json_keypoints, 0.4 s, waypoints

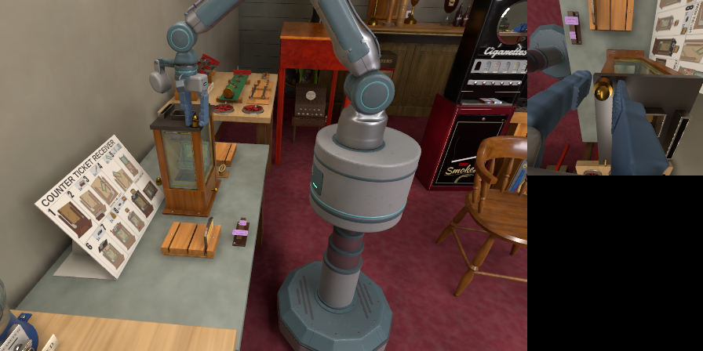R 584 -9 363, 1 0 -100, 92 -39 1, 35. Base. Camera 414 949 743, -6 -85 -52, -100 5 2
{"arm": {"points": [583.8, -9.1, 483.2, 559.3, 1.3, 363.0, 609.6, -19.8, 363.3]}, "base": [0.0, 0.0, 0.000]}

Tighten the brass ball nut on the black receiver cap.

{"arm": {"points": [583.4, 4.6, 483.4, 559.9, -9.0, 363.3, 607.2, 18.2, 363.4]}, "base": [-0.6, -0.9, 0.000]}
